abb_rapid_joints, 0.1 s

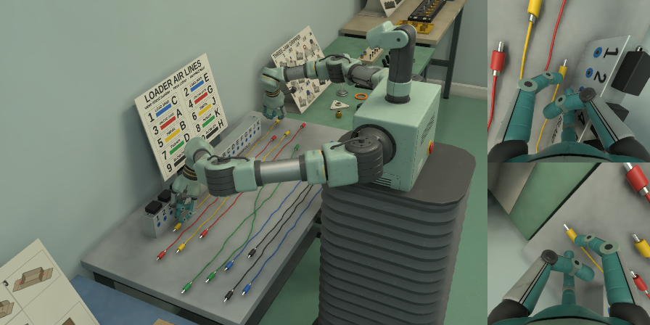R joints 82 38 -98 53 -139 90 67, 647 -475 44, 13 -40 -91, -28 86 -42, 29, tips 0 28 102, 17 10 147, -17 10 147. L joints 83 32 -100 79 -148 98 77, 630 284 45, 25 34 -91, 53 73 42, 29, tips 0 -28 102, 17 -10 146, -17 -10 146. Torso joints 391. Base. Camera -312 1406 1160, 43 -72 -54, -87 -49 -5
T_ROB_R: MoveAbsJ [82.1,38.2,-98.2,52.7,-139.5,90.0,66.9], vmax, fine, tool0;
T_ROB_R: g_MoveTo 28.6;
T_ROB_R: Set_thumb [0.0,28.3,102.4];
T_ROB_R: Set_index [16.6,9.9,146.8];
T_ROB_R: Set_middle [-16.6,9.9,146.8];
T_ROB_L: MoveAbsJ [83.4,31.6,-100.3,78.7,-147.8,98.3,76.8], vmax, fine, tool0;
T_ROB_L: g_MoveTo 28.7;
T_ROB_L: Set_thumb [0.0,-28.4,102.4];
T_ROB_L: Set_index [16.8,-9.6,146.4];
T_ROB_L: Set_middle [-16.8,-9.6,146.4];
Set_torso [391.3];
Set_base [0.0,0.0,0.0];

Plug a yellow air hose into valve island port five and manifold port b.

T_ROB_R: MoveAbsJ [79.8,36.8,-97.7,48.9,-139.4,88.2,67.8], vmax, fine, tool0;
T_ROB_R: Set_thumb [0.0,28.5,102.0];
T_ROB_R: Set_index [16.6,10.1,146.6];
T_ROB_R: Set_middle [-16.6,10.1,146.6];
T_ROB_L: MoveAbsJ [81.1,33.1,-99.6,76.7,-148.1,94.8,76.3], vmax, fine, tool0;
T_ROB_L: g_MoveTo 28.3;
T_ROB_L: Set_index [17.1,-9.7,147.1];
T_ROB_L: Set_middle [-17.1,-9.7,147.1];
Set_base [0.1,0.0,0.0];
